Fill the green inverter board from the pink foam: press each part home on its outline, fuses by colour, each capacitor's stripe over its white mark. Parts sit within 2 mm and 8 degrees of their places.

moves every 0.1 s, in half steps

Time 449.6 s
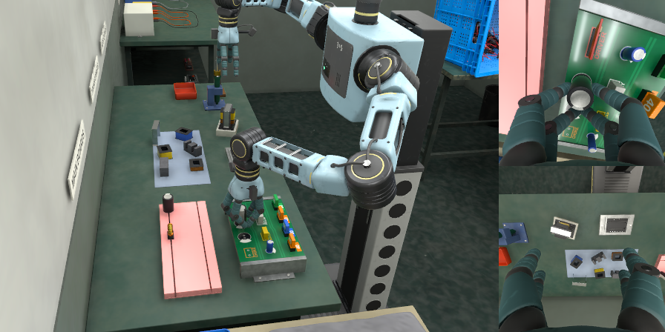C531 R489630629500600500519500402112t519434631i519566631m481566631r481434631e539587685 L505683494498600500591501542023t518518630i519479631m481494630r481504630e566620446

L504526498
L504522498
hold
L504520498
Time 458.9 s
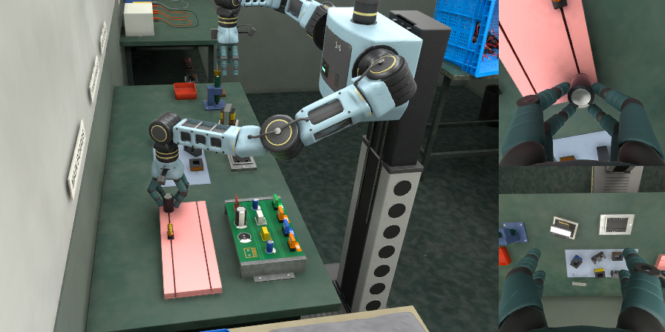C531 R489631629501600500519500402112t519434631i519566631m481566631r481434631e539587685 L454689522500600500400500507028t518521631i519477631m481484631r481517631e527625498

Li500499500m500505500r500496500
L504498498m500505500r500496500
Lm500505500r500496500
Lm500505500r500496500
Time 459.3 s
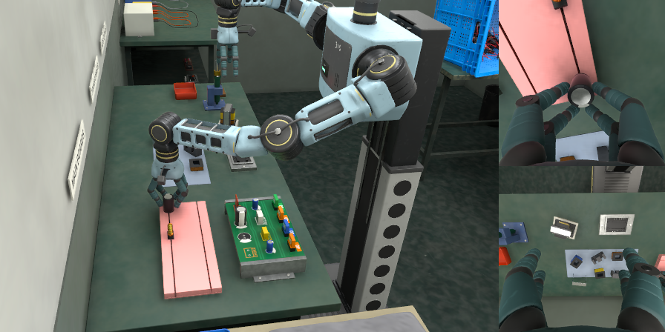C531 R489631629501600500519500402112t519434631i519566631m481566631r481434631e539587685 L454689521500600500400500507029t519521631i519476631m481490631r481512631e527626498

Lm500505500r500496500
Lt499500500m500505500r500501500
Lt499496499i500505499m500505498r500496498
L503496500t500489496i500517495m500514492r500485493
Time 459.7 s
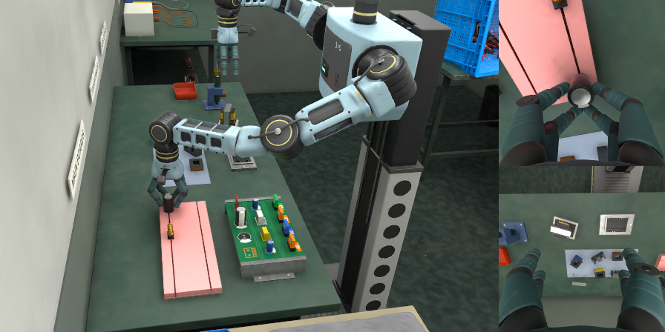C531 R489631629501600500519500402112t519434631i519566631m481566631r481434631e539587685 L454689521500600500400500507027t518520631i519477631m481495630r481510630e527626498

L503490500t500482493i500528489m500523485r500475486
L503480500t500481492i500529487m500524484r500474485
L504474498
L504472498i500529487r500475485
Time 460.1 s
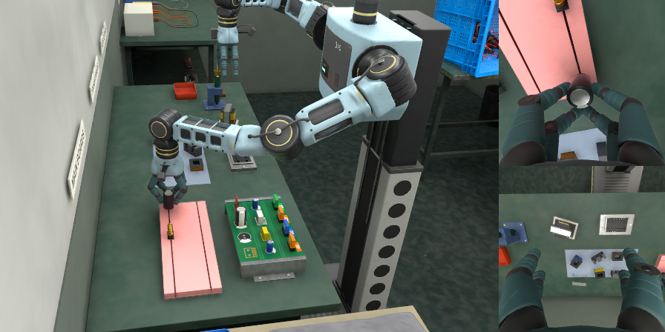C531 R489631629501600500519500402112t519434631i519566631m481566631r481434631e539587685 L454686522500600500400500507023t518518630i519479630m481497629r481507629e527625497

L502474497
L502482497
hold
hold
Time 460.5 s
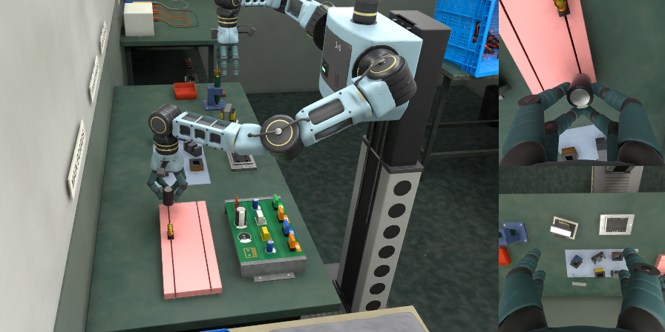C531 R489631629501600500519500402112t519434631i519566631m481566631r481434631e539587685 L454683521500600500400500507023t518518630i519479630m481497629r481507629e527625496

hold
L508490496500506500500
L515480494500516500500
L532470484500536500500
L548468473501558498500
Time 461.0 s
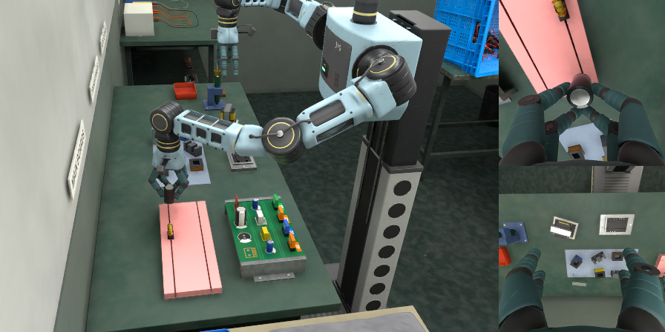C531 R489631629501600500519500402112t519434631i519566631m481566631r481434631e539587685 L456681521499600500401499516023t518518630i519479630m481497629r481507629e528626492

L565468463500582497500e538522429
L576470455500598497500
L581474448500608497500
L581478445500612497500
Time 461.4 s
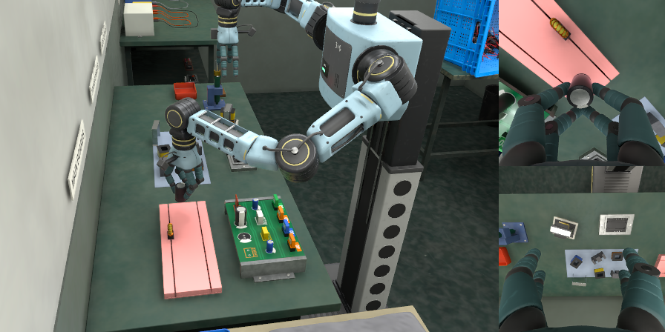C531 R489631629501600500519500402112t519434631i519566631m481566631r481434631e539587685 L468675513500600500424500565023t518518630i519479630m481497629r481507629e535629478

L577482443500614497500
L576484442500614497500
L574488441500612497500
L573490439497612498500
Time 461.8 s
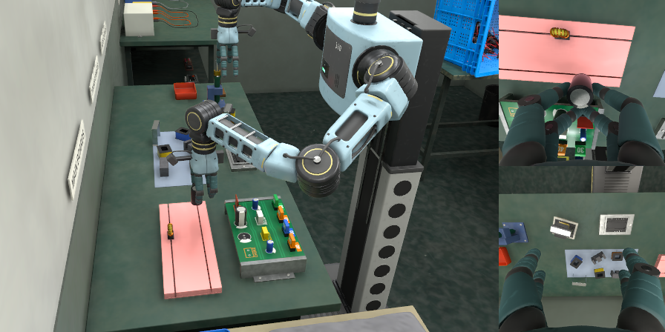C531 R489631629501600500519500402112t519434631i519566631m481566631r481434631e539587685 L481672504499600499484501599023t518519630i519479630m481497629r481507629e545626463

L568494439498612499500e561476435
L564494441498614499500e561474441
L561498441498614499500
L557502443498614499500
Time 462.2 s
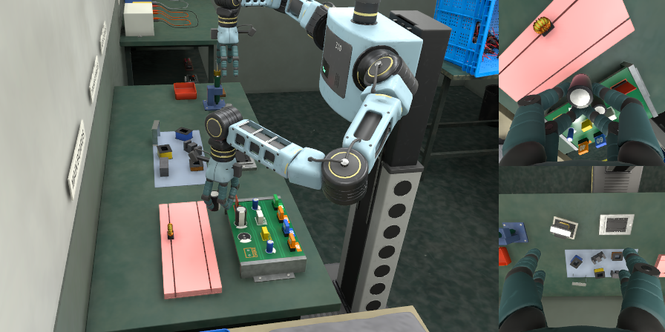C531 R489630629501600500519500402112t519434631i519566631m481566631r481434631e539587685 L492671493498600498550503586023t518519630i519479630m481497629r481507629e556622451

L555506443498612499500
L551510448498610499500
L549516454500604500500
L541522461500594500500
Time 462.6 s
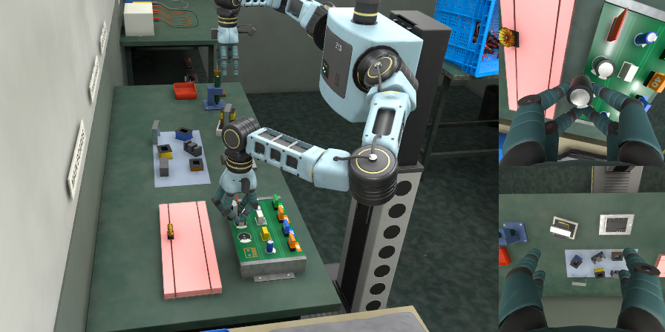C531 R489630629501600500519500402112t519434631i519566631m481566631r481434631e539587685 L501673484497600499593503536023t518519630i519479630m481497629r481507629e567615444

L534530471500576500500
L527534478500558500500
L516532485500536500500
L510526493500520500500
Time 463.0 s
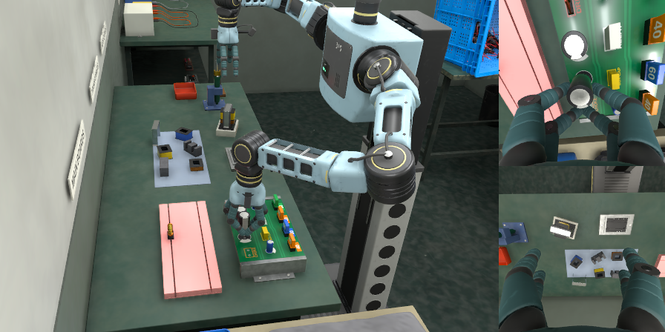C531 R489630629501600500519500402112t519434631i519566631m481566631r481434631e539587685 L506679480496600500600504497023t518518630i519479630m481497629r481507629e573612441

L504516498
hold
hold
hold
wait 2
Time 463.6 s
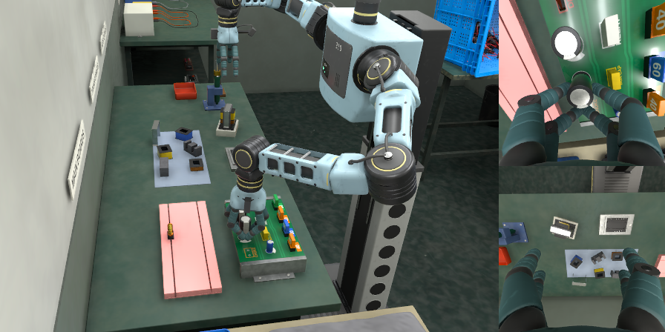C531 R489630629501600500519500402112t519434631i519566631m481566631r481434631e539587685 L506681479497600500600503494023t518518630i519479630m481497629r481507629e573613441

Lt500482494i500529486
L502498501
hold
hold
hold
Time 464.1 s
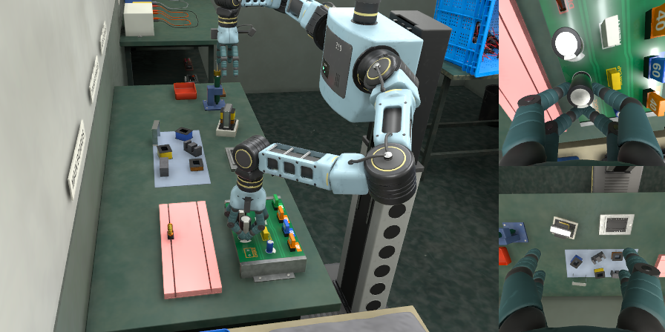C531 R489630629501600500519500402112t519434631i519566631m481566631r481434631e539587685 L506681479496600500600504494023t518518630i519479630m481497629r481507629e573613441

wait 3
L500502500
L501504498498500499500
L501506498
L501506498
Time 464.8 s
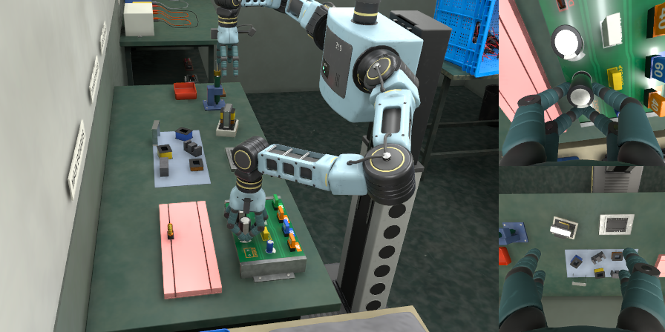C531 R489630629501600500519500402112t519434631i519566631m481566631r481434631e539587685 L506682479497600499600503494023t518518630i519479630m481497629r481507629e573613442

L503506500
L503508500
L503510500
L503512500
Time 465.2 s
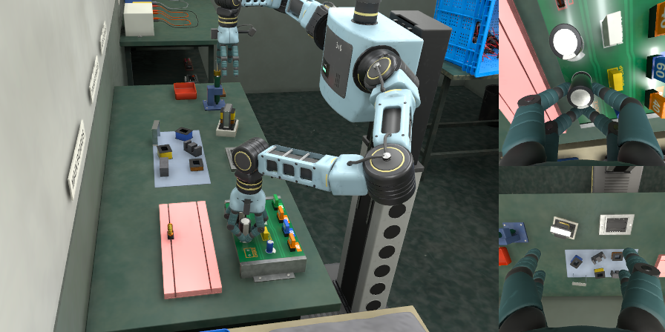C531 R489630629500600500519500402112t519434631i519566631m481566631r481434631e539587685 L506683479497600499600503494023t518518630i519479630m481497629r481507629e573613442

hold
L501512498
hold
hold
hold
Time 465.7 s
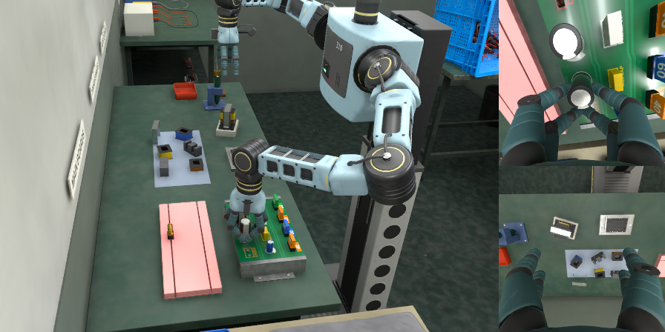C531 R489630629500600500519500402112t519434631i519566631m481566631r481434631e539587685 L506683479497600500600503494023t518519630i519480630m481497629r481507629e573614442

L503514500
L503520500
L503524500
L504526498t500481492i500528487
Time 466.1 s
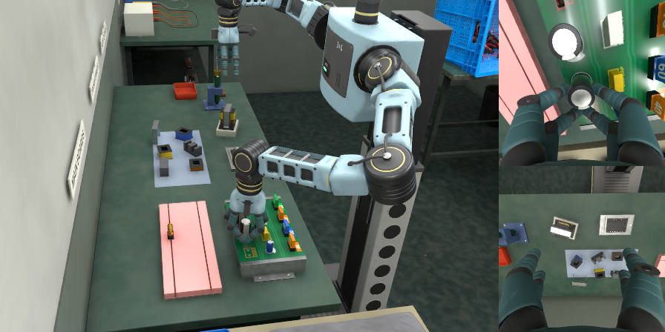C531 R489630629500600500519500402112t519434631i519566631m481566631r481434631e539587685 L506684479497600500600503494023t518519630i519480630m481497629r481507629e573614442

L501528498
L502526497
hold
hold
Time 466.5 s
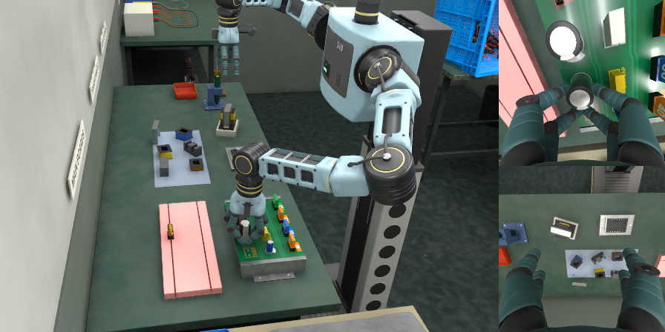C531 R489631629500600500519500402112t519434631i519566631m481566631r481434631e539587685 L506685479497600500600503494023t518518629i519479629m481497629r481507629e573614442

L501510498
L500502500
L500502500
hold
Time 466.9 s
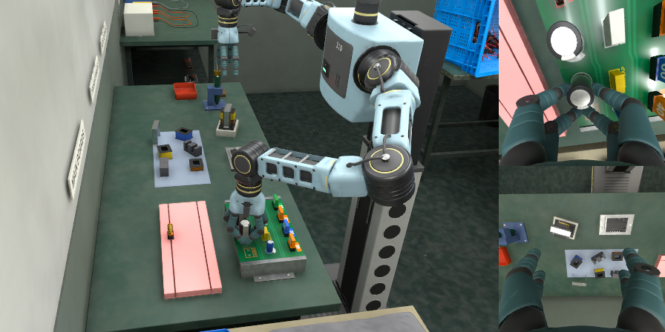C531 R489630629501600500519500402112t519434631i519566631m481566631r481434631e539587685 L506684479497600500600503494023t518518630i519479629m481497629r481507629e573614442

hold
hold
L502500501
L502498501
L502496501
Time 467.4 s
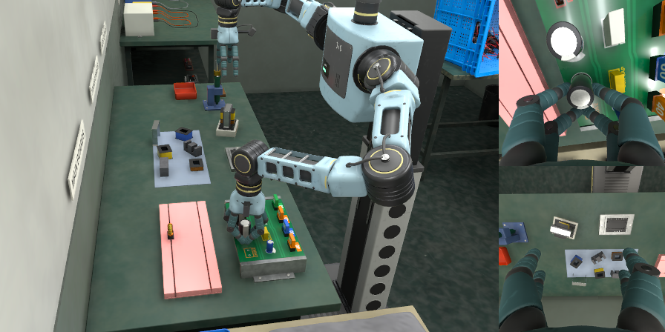C531 R489630629501600500519500402112t519434631i519566631m481566631r481434631e539587685 L506684479497600500600503494023t518519630i519479630m481497629r481507629e573614442

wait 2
Lt500486495i500522492m500518489r500481490
Lt500495499i500508498m500507497r500493497
Lt500501500i500499500m500499500r500501500
Lt500503500i500497500m500497500r500503500
Lt500505500i500495500m500495500r500505500
